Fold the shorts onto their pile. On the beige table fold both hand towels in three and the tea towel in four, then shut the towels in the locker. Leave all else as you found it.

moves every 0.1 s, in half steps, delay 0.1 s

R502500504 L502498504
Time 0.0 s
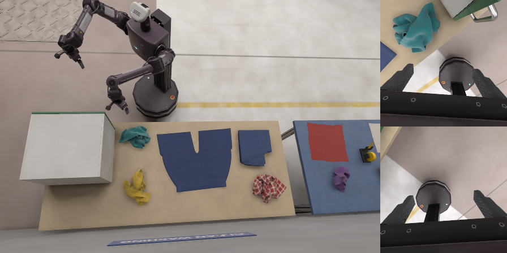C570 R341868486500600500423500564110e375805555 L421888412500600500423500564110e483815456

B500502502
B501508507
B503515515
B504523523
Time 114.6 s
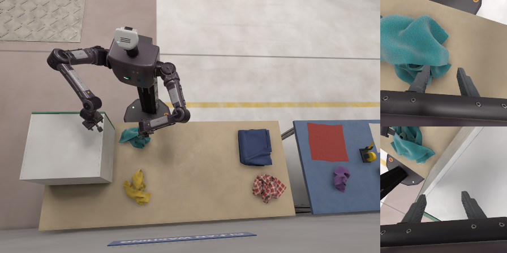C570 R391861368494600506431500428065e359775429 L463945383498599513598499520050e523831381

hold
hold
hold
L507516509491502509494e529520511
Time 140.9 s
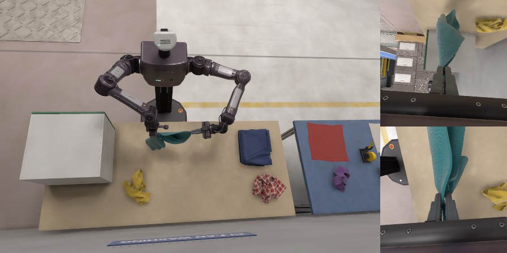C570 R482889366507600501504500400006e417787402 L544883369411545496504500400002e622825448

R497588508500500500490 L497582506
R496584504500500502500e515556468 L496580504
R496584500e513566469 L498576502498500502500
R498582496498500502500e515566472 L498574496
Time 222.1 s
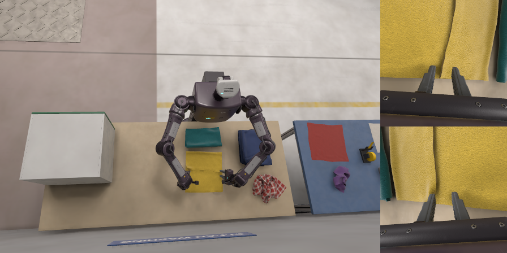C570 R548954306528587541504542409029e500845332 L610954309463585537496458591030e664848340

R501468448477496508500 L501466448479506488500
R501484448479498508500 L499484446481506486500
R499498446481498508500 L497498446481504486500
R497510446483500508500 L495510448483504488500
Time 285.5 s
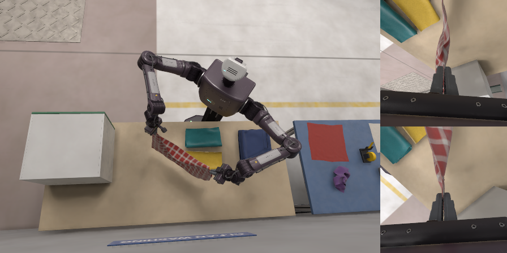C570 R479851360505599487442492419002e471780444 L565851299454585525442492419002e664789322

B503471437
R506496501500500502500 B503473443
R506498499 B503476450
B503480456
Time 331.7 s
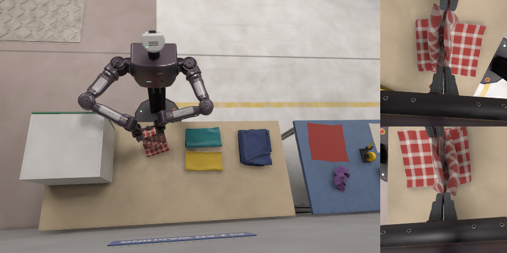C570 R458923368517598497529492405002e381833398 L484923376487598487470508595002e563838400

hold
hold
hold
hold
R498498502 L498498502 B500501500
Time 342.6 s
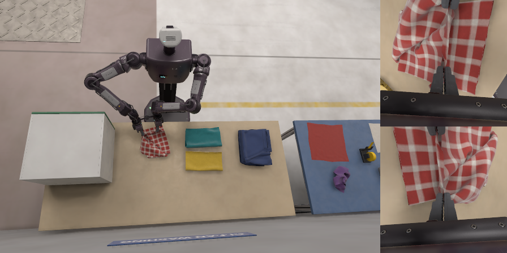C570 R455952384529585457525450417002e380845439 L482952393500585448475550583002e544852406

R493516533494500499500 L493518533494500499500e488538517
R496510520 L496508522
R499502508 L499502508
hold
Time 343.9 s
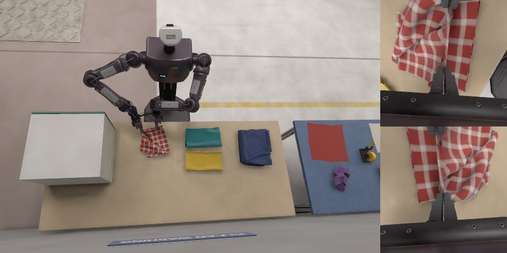C570 R454951389530584454525447419002e379842443 L481951397500584445475553581002e542856410

R502448504e498452502 L502448502e500454498
R500454502e500456498 L500456502e498456500
R500470502e505464491 L502470502e496460502
R502486502 L502486502
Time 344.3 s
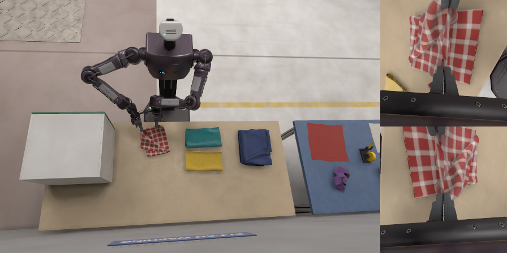C570 R454940389530584454525447419002e378832443 L481940398500584445475553581002e542846410

hold
hold
hold
hold
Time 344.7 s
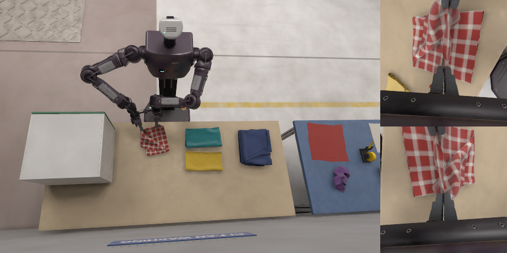C570 R454938389530584455525447419002e379830443 L481939397500584445475553581002e542843410

hold
hold
R508476499511500505500 L508476499511500505500
R514454495523500512500 L512454497523502512500
R515442491528500515500 L516442495528502515500
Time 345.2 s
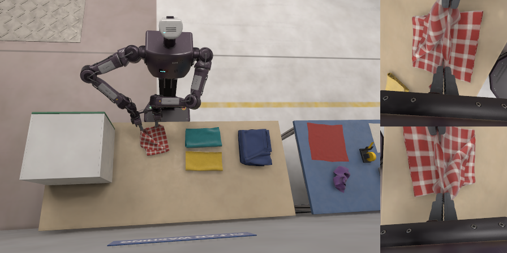C570 R454937389529585457525450417002e379829442 L481937398499585448474550583002e544842409

R517438490528502515500 L517438492528502515500
R513434493525502514500 L513434493523502514500e563456486
R512430495521502512500 L511430493521502510500
R510426495516502504500 L512426495516502502500
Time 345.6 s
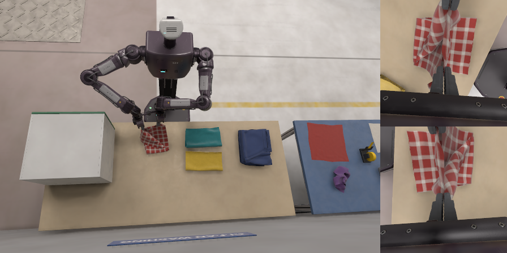C570 R457924387520595474529469409002e382824434 L485924395488593465471530591002e561832404

R512422495512502499500 L511422493510500497500e519454490
R513416493508502497500 L511416491506500495500e505424487
R515414493508502497500e508464483 L513412491508502495500e499396490
R517412492508502495500 L517410488508502495500e500386500
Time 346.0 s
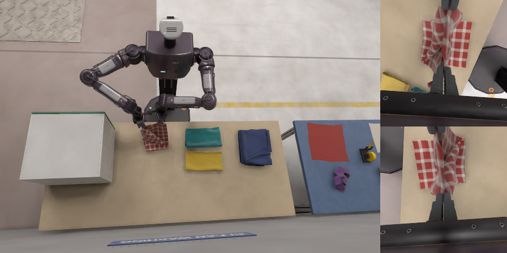C570 R460907385519597482528478407002e384818430 L487907393488596474472522593002e565820402

R519410490508502495500 L519408488508502497500e507394509
R517412492508500497500 L517408490508502497500e509408515
R517414492508500497500 L515408489508502495500e508410521
R517418492508502495500e513458487 L515410489508502495500e505410528
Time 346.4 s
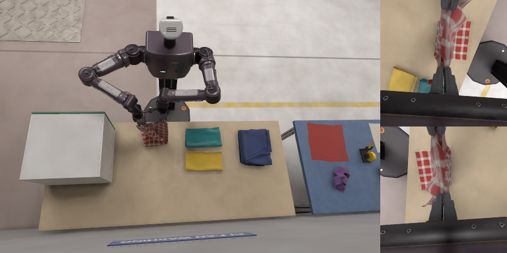C570 R463888383522597488526482405002e385810428 L490887391490597479474517595002e567797404

R517422490507502493500e513448491 L515412489506502495500e507420531
R517424492505502491500e510452499 L515414491504502496500e507434529
R518428494505502487500e502468504 L517418490504502496500e503436534
R517430492504502484500e501470510 L517418488502502496500e499442534
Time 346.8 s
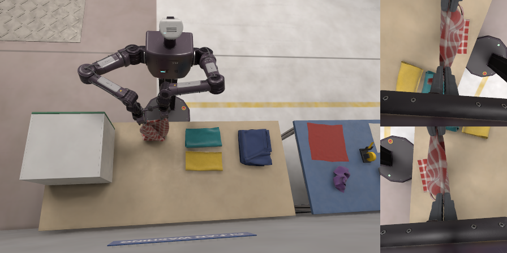C570 R466871380526596492524486404002e387801427 L493867388493598484476514596002e568779410

R518432494502502484500e501472510 L515418489501504494500e495444537
R520432494502502484500 L515420491501504494500e492444541
R522434494502502484500 L515422489501502494500e490444545
R522438494503500486500 L517424488502502496500e486448545
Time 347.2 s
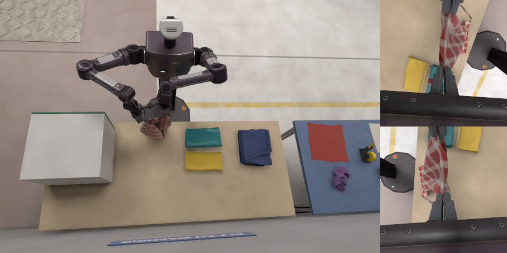C570 R470856378537593494521486403002e386795430 L496850385496599485479514597002e568766419

R523442492503500486500 L519426488500504496500e486456542
R525448492504502484500 L521430486499504494500e480458544
R528450493504502484500 L521432486499502494500e474462543
R529452491504504484500 L521434486499502492500e473470537
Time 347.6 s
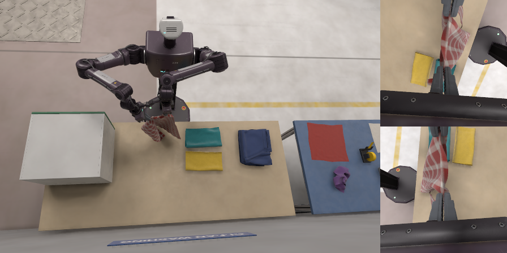C570 R474843376548588496518486403002e387793430 L500834381500599486482514597002e566755430

R533452491504504482500 L525436486497502492500e471476535
R539454490504504482500 L527436485497502492500e468472543
R543456490506504481500 L531438485497502492500e464472546
R545458492506504481500 L533440485497502492500e463480538
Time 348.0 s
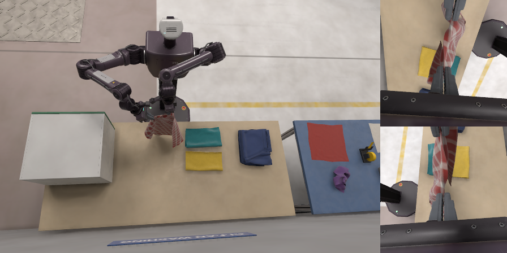C570 R481833374559581498514487402002e388793428 L504819378505599485484516597002e560748439

R545462492504502482500 L533444485497502492500
R547466490504502482500 L533448485497504492500
R547470490506504481500 L531454487497502492500
R545476492506504481500 L531462487497502492500
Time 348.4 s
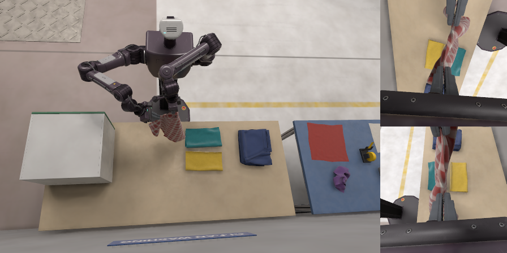C570 R491825371569572500511490401002e391794425 L511807374510598483487519597002e554744447

R545482492504504484500 L531468489497502492500
R545486492502506484500 L529472491497502492500
R545488492503506486500 L529474489497502492500
R544490494503504486500 L529478491497502494500
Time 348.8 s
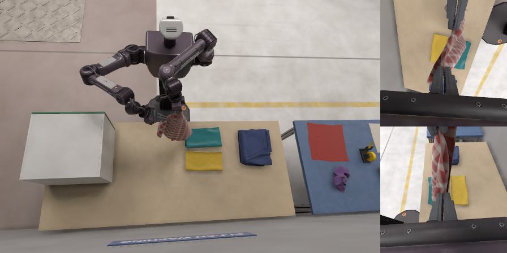C570 R500821369578562501506493400002e393797421 L517800371516597481490521597002e548743451

R543490492503504486500 L529480491497502494500
R545492492503506486500 L529480491497502494500
R546492494503506486500 L529482491497502494500
R544492494503504486500 L529484493497502494500
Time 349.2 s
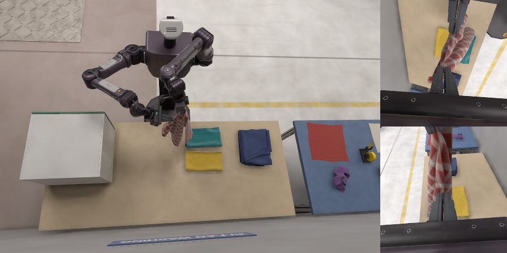C570 R510819366584554499502495400002e396800418 L523795368520596479492523597002e544743453

R544494494503504488500 L530484495497502494500
R546494494503506488500 L530486495497502494500
R546496494501506486500 L528490495497502494500e496506482
R546498494501506486500 L528494495497500494500e502506478
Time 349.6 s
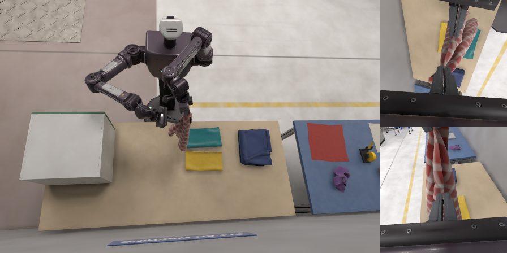C570 R519818364589545498498498400002e399804414 L528792366523595477495525597002e542743454

R542498494503504488500 L528496495497500494500e502504484
R528498497503502492500 L520498498
hold
hold
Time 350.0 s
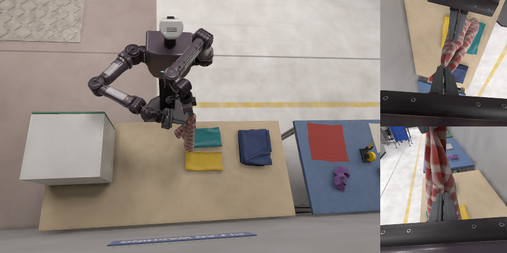C570 R527817363593537496495500400002e402808411 L533791364527593476496526596002e544743452

hold
L501498506
hold
hold
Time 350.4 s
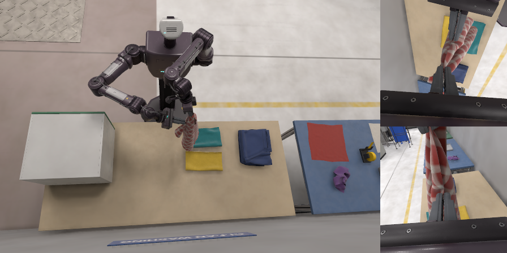C570 R527817363593537496495500400002e402808411 L533791365527593476496526596002e544743452

L504500504
L505500506500502500500
hold
L502498504500500500500
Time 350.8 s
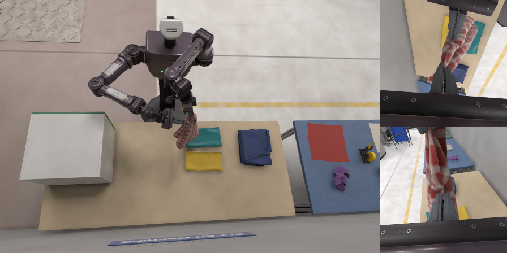C570 R527817363593537496495500400002e402808411 L533791365527593476496526596002e544743452

hold
hold
L502500504
hold
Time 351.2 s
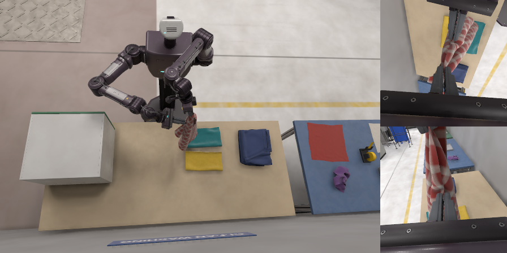C570 R527817363593537496495500400002e402808411 L533791365527593476496526596002e544743452

R502498504500500500531
hold
hold
hold
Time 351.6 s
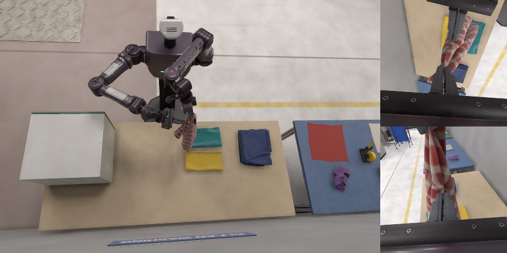C570 R527817363593537496495500400002e402808411 L533791365527593476496526596002e544743452

hold
hold
hold
hold
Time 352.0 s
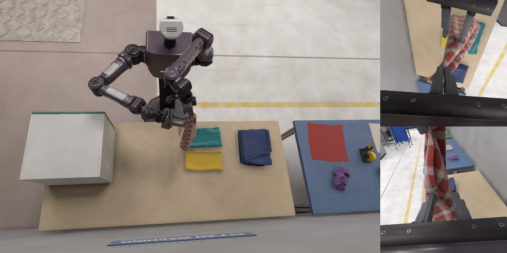C570 R527817363593537496495500400033e402808411 L533791365527593476496526596002e544743452

hold
hold
hold
hold
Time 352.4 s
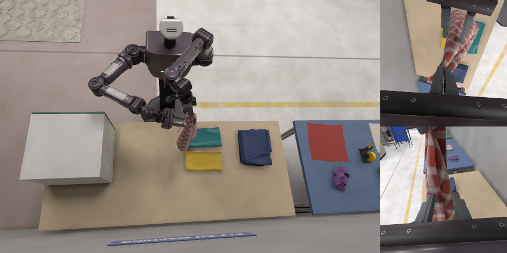C570 R527817363593537496495500400033e402808411 L533791365527593476496526596002e544743452

R505500506
hold
hold
hold
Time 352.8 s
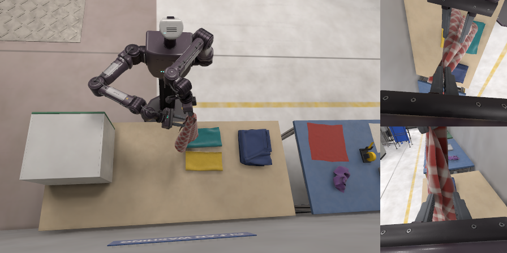C570 R527817363593537496495500400033e402808411 L533791365527593476496526596002e544743452

hold
R482494504
R464492505498500502504
R456492506
